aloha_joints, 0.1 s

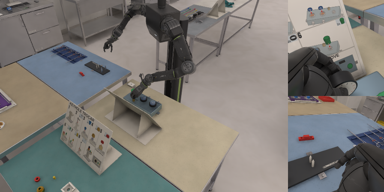R joints -2 80 -35 119 15 -34 108, 440 -331 221, 22 41 -88, 88 -47 0, 32, tips 13 8 104, 13 70 105, 5 37 62, -8 34 55, -18 33 50. L joints -12 52 -29 110 -1 -37 94, 409 259 111, 20 -41 -89, -90 -44 0, 16, tips 13 -23 104, 20 -52 105, 4 -52 105, -8 -36 47, -18 -35 43. Torso joints 921. Base. Camera 799 1450 1154, -29 -71 -64, -92 39 -2
[-0.213, 0.900, -0.515, 1.917, -0.009, -0.638, 1.644, 0.20, 0.013, -0.023, 0.104, 0.020, -0.052, 0.105, 0.004, -0.052, 0.105, -0.008, -0.036, 0.047, -0.018, -0.035, 0.043, -0.027, 1.389, -0.612, 2.075, 0.255, -0.599, 1.888, 0.40, 0.013, 0.008, 0.104, 0.013, 0.070, 0.105, 0.005, 0.037, 0.062, -0.008, 0.034, 0.055, -0.018, 0.033, 0.050, 0.921, 0.000, 0.000, 0.000]

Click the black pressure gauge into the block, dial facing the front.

[-0.215, 0.904, -0.512, 1.922, -0.009, -0.640, 1.645, 0.04, 0.013, -0.026, 0.104, 0.020, -0.050, 0.105, 0.005, -0.050, 0.104, -0.008, -0.035, 0.047, -0.018, -0.034, 0.043, -0.030, 1.389, -0.611, 2.074, 0.250, -0.597, 1.892, 0.40, 0.013, 0.008, 0.104, 0.013, 0.071, 0.105, 0.005, 0.037, 0.062, -0.008, 0.034, 0.055, -0.018, 0.033, 0.049, 0.922, 0.000, 0.000, 0.000]
